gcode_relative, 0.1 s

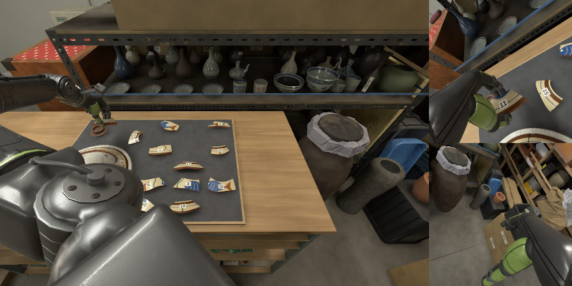R 331 -352 364, 0 0 -100, 100 0 0, 96, tips 15 -12 123, 21 106 124, 4 106 125, -13 107 122, -28 104 102. L 165 778 128, -2 -5 -100, -60 -80 5, 36, tips 15 -21 124, 24 -72 126, 6 -73 126, -10 -42 56, -22 -41 51. Base. Head 46 46. Camera 75 59 592, 49 50 -72, 71 -70 0

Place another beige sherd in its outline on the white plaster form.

T1 G91 G1 X0.0 Y0.5 Z0.1
T2 G91 G1 X0.0 Y0.5 Z-0.5 A0.0 B0.0 C0.0 S21.0
M100 (base) 0.1 -1.0 0.5
